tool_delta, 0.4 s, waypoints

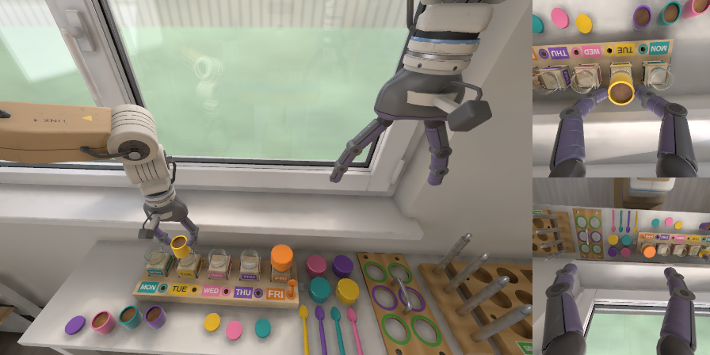R 181 199 260, 0 100 0, -100 0 5, 126, tips 0 -74 146, 0 74 147. L -222 463 333, 0 100 -1, -100 0 5, 37, tips 0 27 146, 0 -27 147. Base. Camera 645, 0 61 79, 100 0 0

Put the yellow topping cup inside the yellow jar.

R500500500500500500500 L492500509500499500485t500497499i500504499 B500500500
